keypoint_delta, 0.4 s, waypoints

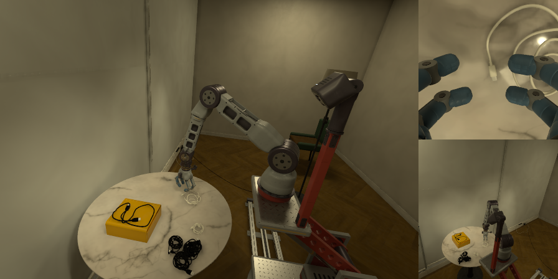R -82 786 1029, -2 100 8, 74 6 -67, 46, tips 19 -35 136, 18 27 131, -18 26 131, -18 -25 131. Base. Camera 835, 4 39 92, 100 -9 0

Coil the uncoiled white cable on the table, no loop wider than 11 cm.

R501501500511501482488498517t500512495i500492499m500492500r500507500 B500500500
